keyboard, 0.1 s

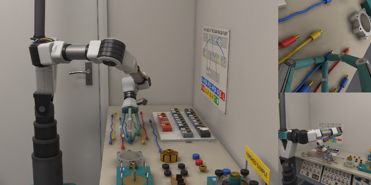R -41 568 1608, 1 74 -67, -87 -32 -38, 6, tips 0 -7 201, 12 7 199, -6 5 202. Base. Camera 583, 0 21 98, 100 0 0

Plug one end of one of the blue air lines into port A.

> z6 thumb 0 -2 -1
